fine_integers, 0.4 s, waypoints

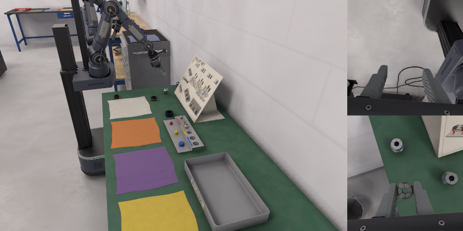R 504 -336 979, 43 -12 -89, -26 -97 0, 25. L 218 408 1084, -47 0 -88, 1 -100 0, 54. Base. Camera 105 -1928 1596, 25 82 -51, 96 -29 0
50371,-33565,97866,29705,-3867,7059,2467,21807,40751,108378,30461,90,-7618,5438,0,0,0

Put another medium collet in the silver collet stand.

49999,-33602,98035,29706,-3851,7145,0,21425,40731,108460,30519,78,-7446,5478,-7595,-1701,0
